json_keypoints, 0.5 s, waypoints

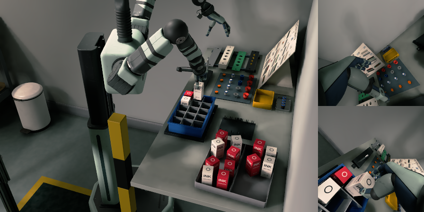R 384 73 151, 0 1 -100, 27 96 1, 22, tips 13 15 104, 12 62 105, 5 38 53, -8 36 47. L 469 228 344, 0 0 -100, -100 0 0, 81, tips 13 10 103, 18 -89 104, 3 -89 105, -11 -90 102. Base. Camera 359 -1401 1076, -10 81 -58, 99 10 -3
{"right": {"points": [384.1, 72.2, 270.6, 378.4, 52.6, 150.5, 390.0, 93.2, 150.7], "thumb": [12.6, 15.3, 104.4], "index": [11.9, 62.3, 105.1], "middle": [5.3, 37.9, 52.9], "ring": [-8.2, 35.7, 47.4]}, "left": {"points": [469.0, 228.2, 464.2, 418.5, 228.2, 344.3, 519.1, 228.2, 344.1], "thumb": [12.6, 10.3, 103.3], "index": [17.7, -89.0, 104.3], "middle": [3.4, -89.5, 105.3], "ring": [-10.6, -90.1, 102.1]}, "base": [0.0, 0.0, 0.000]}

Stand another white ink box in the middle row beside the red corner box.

{"right": {"points": [383.2, 69.9, 258.2, 380.1, 59.3, 138.0, 387.9, 85.3, 138.5], "thumb": [13.6, 32.2, 100.5], "index": [13.9, 46.6, 101.4], "middle": [5.3, 37.9, 52.8], "ring": [-8.1, 35.0, 48.1]}, "left": {"points": [468.8, 228.0, 464.3, 418.3, 227.9, 344.4, 518.9, 227.9, 344.2]}, "base": [0.1, 0.0, 0.000]}
